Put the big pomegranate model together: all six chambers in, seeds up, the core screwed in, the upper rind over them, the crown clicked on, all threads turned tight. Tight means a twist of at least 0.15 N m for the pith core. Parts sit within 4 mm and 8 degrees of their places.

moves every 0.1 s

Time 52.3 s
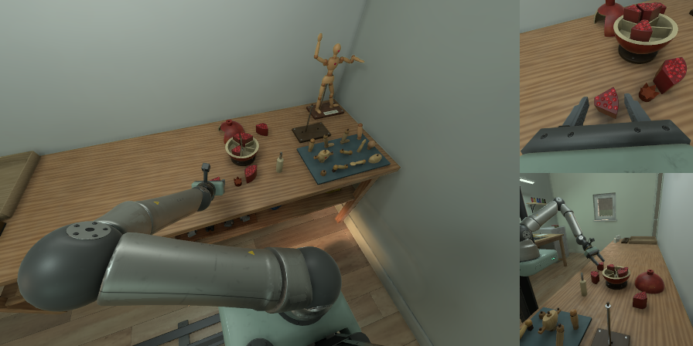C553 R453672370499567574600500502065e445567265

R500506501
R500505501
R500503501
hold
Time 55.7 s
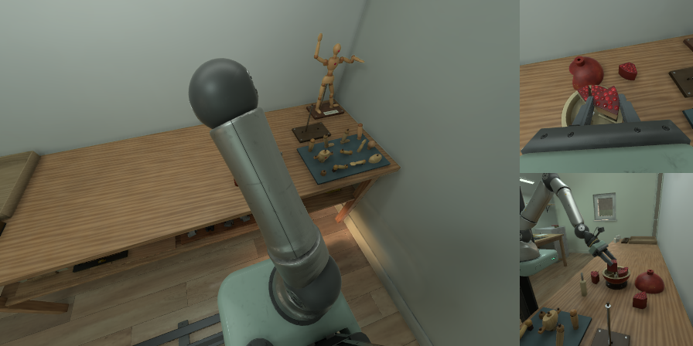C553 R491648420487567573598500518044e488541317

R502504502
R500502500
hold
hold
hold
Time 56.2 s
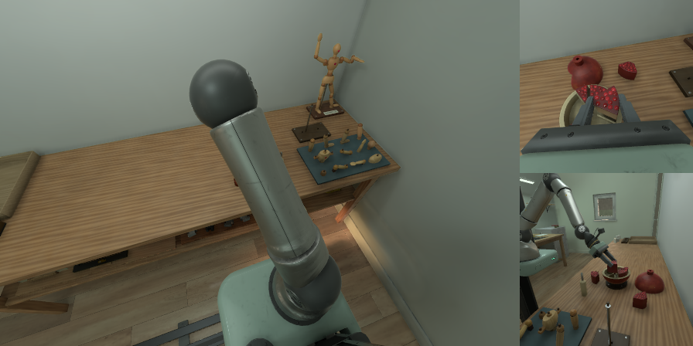C553 R491649420487567573598500518044e488542318

hold
R500501499
R500502499499500500500
R500506500
R500510500
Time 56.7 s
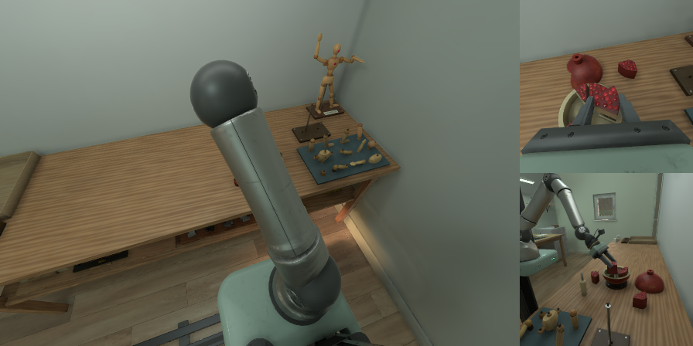C553 R491651420487568573598500518044e488543318

R499513499
R499513499
R500512500
R500511500
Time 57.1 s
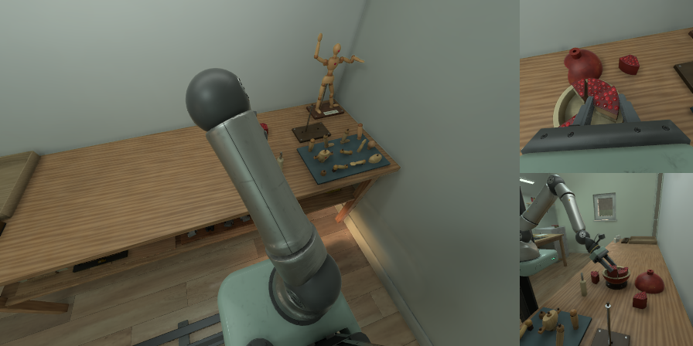C553 R491657419487568573598500518044e485546321

R500510500
R500511499
R500509500499500500500
R500509500
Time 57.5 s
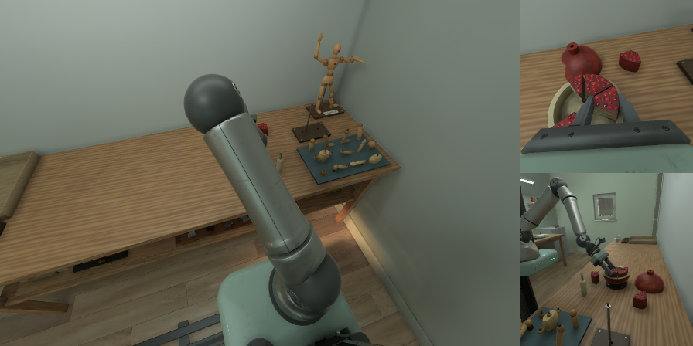C553 R491661420487568572598500518044e482550323

R500507500
R500504500
hold
hold
R500501499500500500510
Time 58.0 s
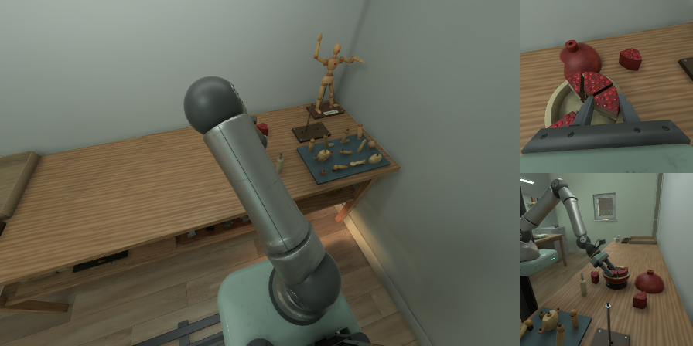C553 R491663420487568572598500518044e482551324

R500501499500500500507
R500500500
hold
hold
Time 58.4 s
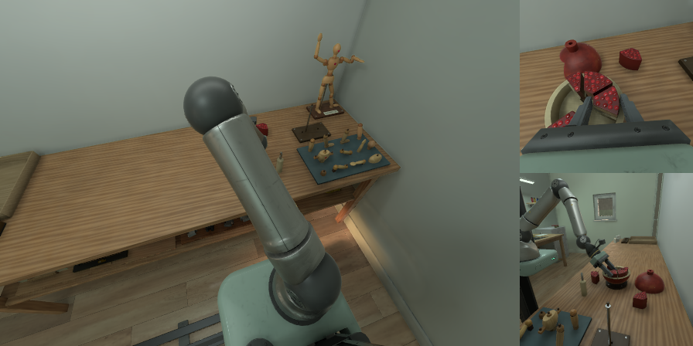C553 R491663420487568572598500518051e482551324

hold
R500497500
R500493500
R500488500
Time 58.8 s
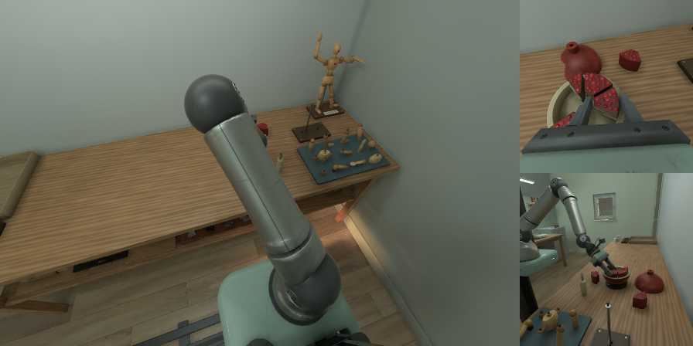C553 R491661419487568572598500518051e482550324

R500484499500498498500e506489491
R500486497499495494500e504490490
R500491495498492490514
R500495494498490487500
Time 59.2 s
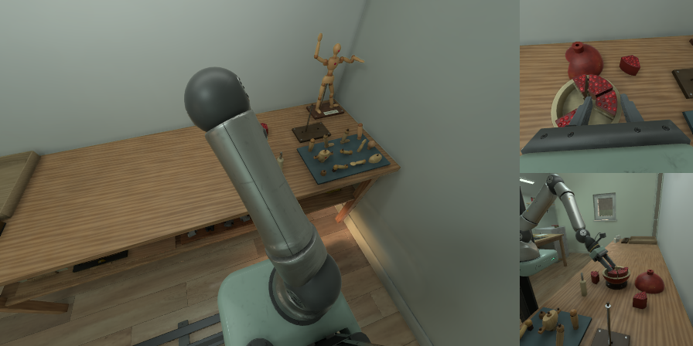C553 R491655418488571570596489527064e485545320

R499497492498489486500
R499499490498489486500
R500501490498488487500
R500501491498488487500
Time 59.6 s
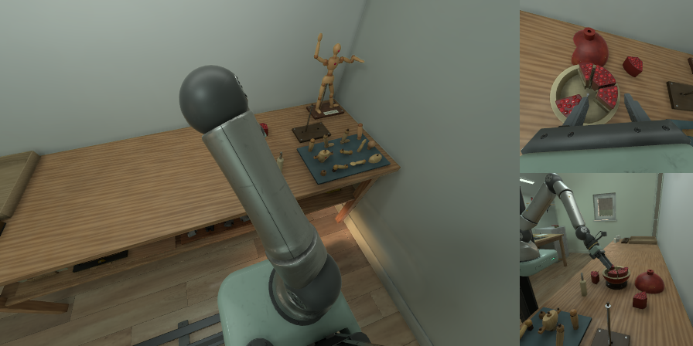C553 R491655414491575566585471544065e484543316

R500501491497488487500
R499501490497488487500
R501502490497488487500
R499502490497487487500
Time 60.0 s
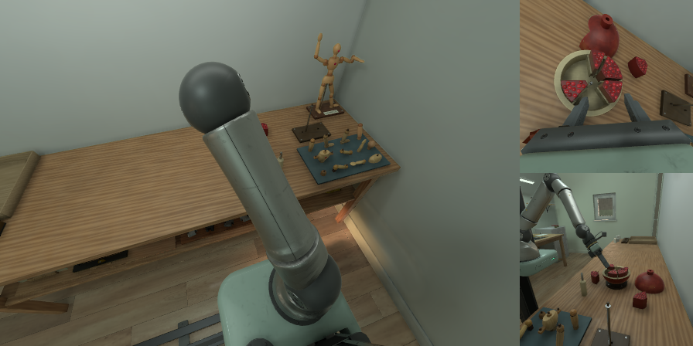C553 R491656409495579561568457560065e486541314

R500502490497487487500
R500502490497487488500
R500502491496487488500
R500502491496487488500
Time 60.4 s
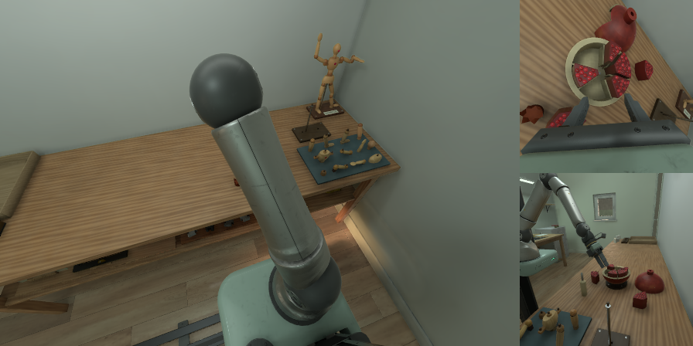C553 R491656405499583556545450574065e490539314

R500503490496487489500
R499504490496487489500
R500503491496486489500
R499502490496486489500
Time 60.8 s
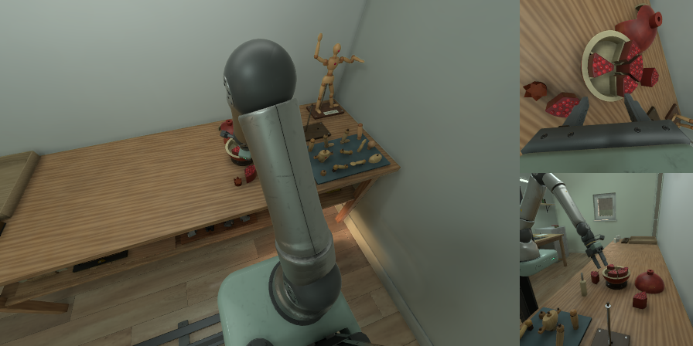C553 R490658401502586551519449584065e501536317

R500503490496486489500
R500504490495486489500
R500504491495486490500
R500504491495486490500
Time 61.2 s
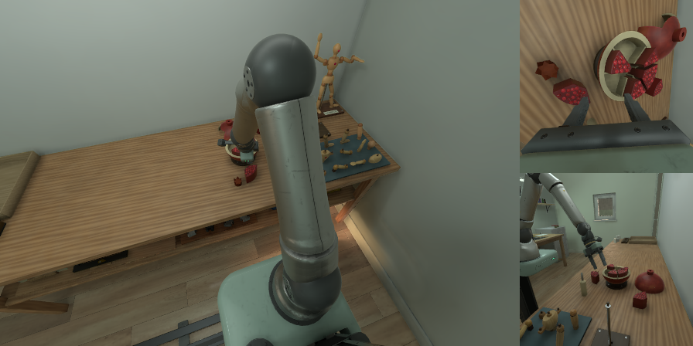C553 R490659397506588546491454589065e508535319

R500504490495486490500
R500504491495486491500
R500504491495485491500
R500505491495485491500
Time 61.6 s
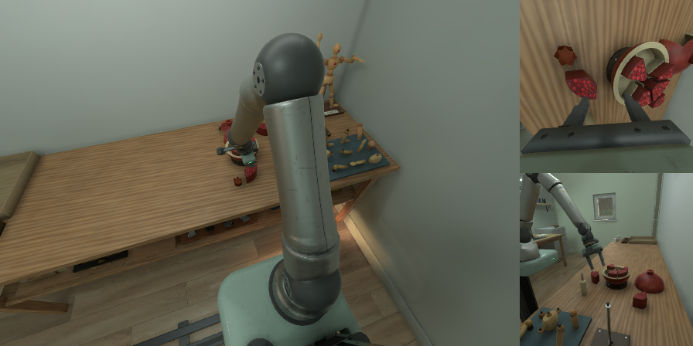C553 R490661392509591541465464587065e511535321

R500505491494485491500
R500505491494485491500
R500505492494485491500
R500506492494485492500
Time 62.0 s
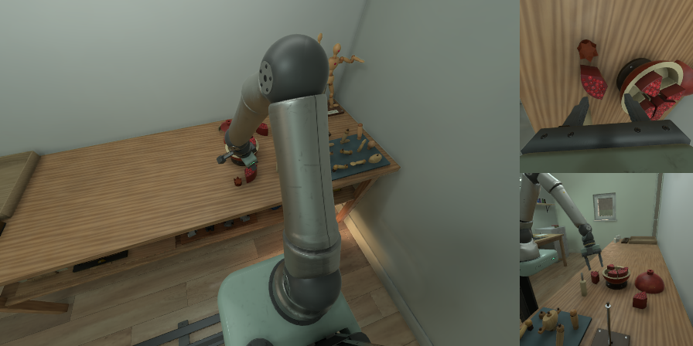C553 R490663389513593535442478578065e514536323

R501507493494485492500
R500507493494485492500
R500507494494485493500
R501509496494486493500
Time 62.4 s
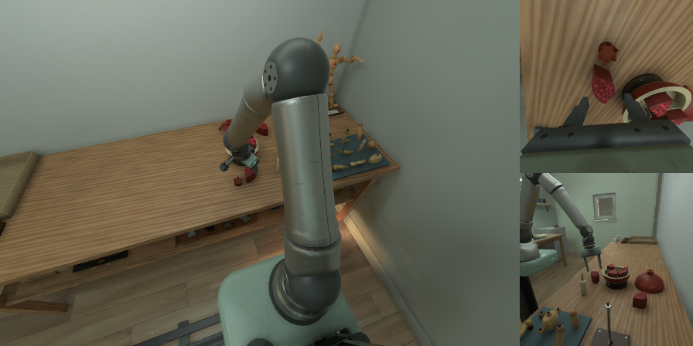C553 R491666386516594530423493564065e515538326

R501509498494488494500
R500507499496492496500
R501504500
hold
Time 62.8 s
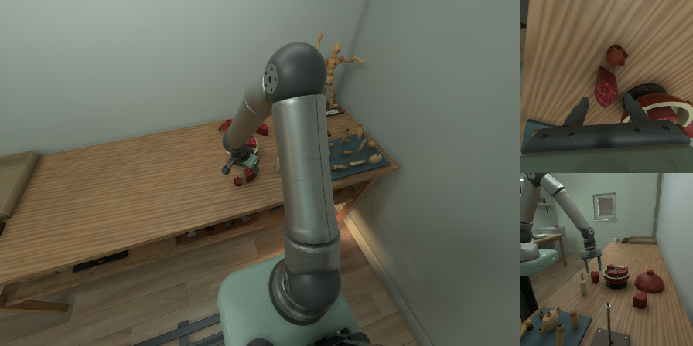C553 R491669385518594527417500556065e516541329

R500501500500500500500
hold
R500500500
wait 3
R500502500
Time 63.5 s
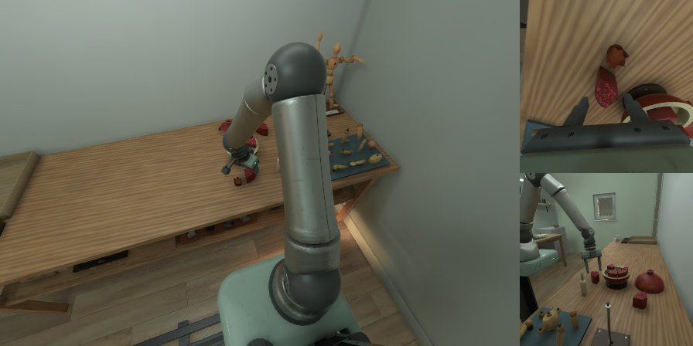C553 R491669385518594527417500556065e515541329

R500505500
R500506501
R501506501
R501505501
